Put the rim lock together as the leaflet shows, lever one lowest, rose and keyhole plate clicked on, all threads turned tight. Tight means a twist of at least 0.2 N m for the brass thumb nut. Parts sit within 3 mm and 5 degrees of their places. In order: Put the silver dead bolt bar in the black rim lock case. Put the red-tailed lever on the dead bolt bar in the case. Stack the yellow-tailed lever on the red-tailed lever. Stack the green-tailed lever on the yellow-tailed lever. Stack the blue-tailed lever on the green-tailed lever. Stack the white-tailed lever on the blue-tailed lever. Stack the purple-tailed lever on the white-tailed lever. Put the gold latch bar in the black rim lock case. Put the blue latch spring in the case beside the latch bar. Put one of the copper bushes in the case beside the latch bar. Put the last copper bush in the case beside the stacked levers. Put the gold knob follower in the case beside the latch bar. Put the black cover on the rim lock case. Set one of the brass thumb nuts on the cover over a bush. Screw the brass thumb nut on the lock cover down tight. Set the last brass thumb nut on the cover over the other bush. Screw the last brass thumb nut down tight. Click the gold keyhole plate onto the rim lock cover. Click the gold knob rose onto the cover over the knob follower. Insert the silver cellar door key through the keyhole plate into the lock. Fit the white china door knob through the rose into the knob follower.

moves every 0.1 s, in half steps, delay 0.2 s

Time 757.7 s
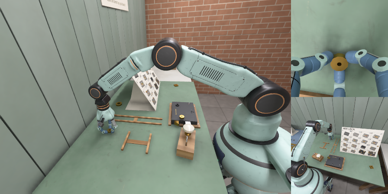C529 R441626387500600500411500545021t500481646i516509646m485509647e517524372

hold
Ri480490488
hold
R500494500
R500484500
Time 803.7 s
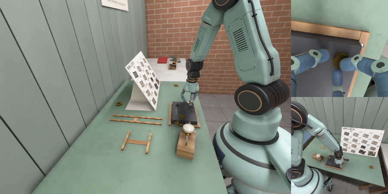C529 R566617434500600500585500447026t500474647i506506638m475512647e575480390

Ri539516511
R505510503500492500500i541517511
R503512504500454500500i542518510
R503512504498414500500i542519510
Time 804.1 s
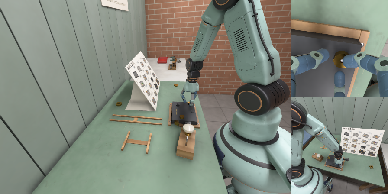C529 R566616434500600501585500447030t500474647i513508640m477514647e575480390

R503512505498396500500i543519509
R502514508500400500500t500505500i523509510m505497500
R500516508500434502500i510502507
Rt500505500i498497501m505497500
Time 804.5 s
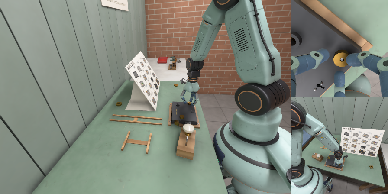C529 R566616434501600501599499513036t500475647i524515647m478513647e575479390

R500502500498496500500t500505500i487494497m505497500
Rt500505500i489495498m501500500
Rt500505500i495497499
Rt500504498i491495496m507496497
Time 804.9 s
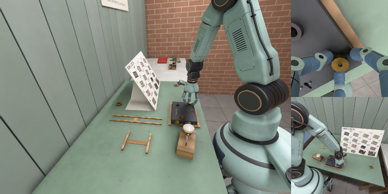C529 R566618434500600500597500523029t500481647i524513648m482511647e575480391

Rt500513493i479488489m520488489
Rt500522487i469482480m531482480
Rt500524486i464480476m533482477
Ri464480475
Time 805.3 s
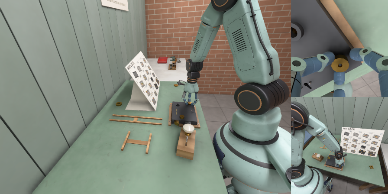C529 R566618435500600500597500523026t500483646i523513648m482509647e575480392

hold
Rm532484478
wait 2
R500500500498526500500
R500500500498550500500
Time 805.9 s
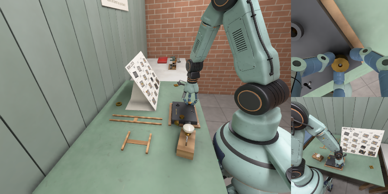C529 R566618435500600501597500524025t500484646i523513648m483509646e575480391

R500500500498560502500
R502500500498558502500i461485476
R502500500498536500500t500522487i459488475m529479478
Ri457492475m528477478
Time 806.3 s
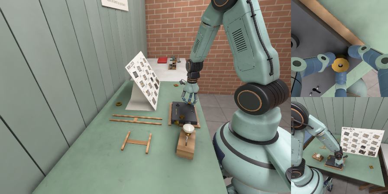C529 R566618435500600501600500494025t500485646i526507648m485513646e575480391

R500500500498502500500i456495475m527475478
hold
R502500498498504500500t501521488i456497475m526474478
R502500498498524500500t501520488i455498475m526473478
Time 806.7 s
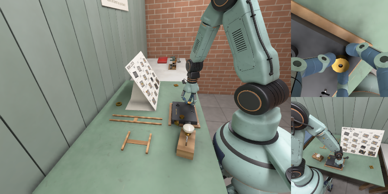C529 R566618435500600501598500479025t500485645i527504648m486514646e575480391

R502500498498542500500
R502500498498532500500t501520488i453501474m524471477
Rt501519489i453505474m523468477
Rt501519489i452507474m522467477
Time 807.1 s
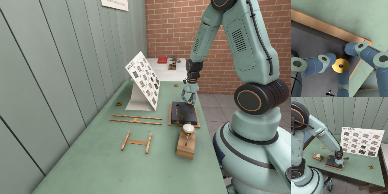C529 R566618435500600501592500462025t500486645i527500647m488516646e575480392

Rt502519489m521466477
Rt501514493i459500479m519473483
R502498498500504500500t500505498i486498495m507492496
Rt500499500i501501500m499501500
Rt500497500i503502500m497502500
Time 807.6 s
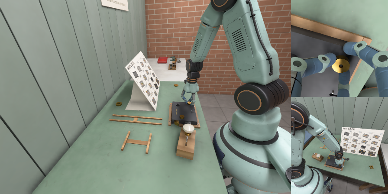C529 R566618435500600500592500460026t500485645i528499647m488516646e575480392

Rt500496499i504504500m495502500
Rt500492500i501509500m492499500
Rt500492501i496509500m493497501
Rt500495501i494507500m495496501
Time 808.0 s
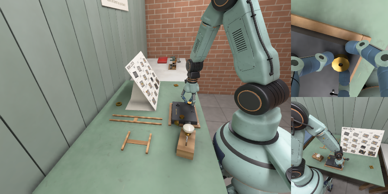C529 R566618435500600500591500459033t500481645i531502647m485518646e575480391

R500500500500494500500i494505500
R500500500500464500500i496503500m499498500
R500500500500432500500
R500500500500416500500
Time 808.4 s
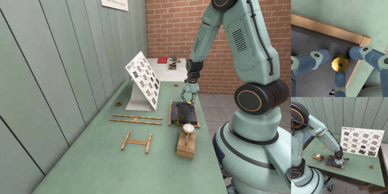C529 R566618435500600500593500463036t500475646i524511647m478514647e575480391

R500500500500420500500
R500500500500450500500
hold
hold
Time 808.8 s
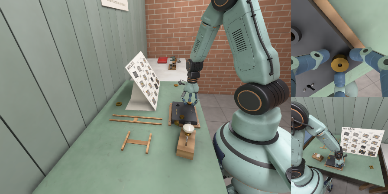C529 R566618435500600500598500519036t500475646i523513647m478513647e575480391

Rt500504501i495498500m504497500
hold
Rt500505500i495498500m505497500
Rt500506500i495497500m505497500
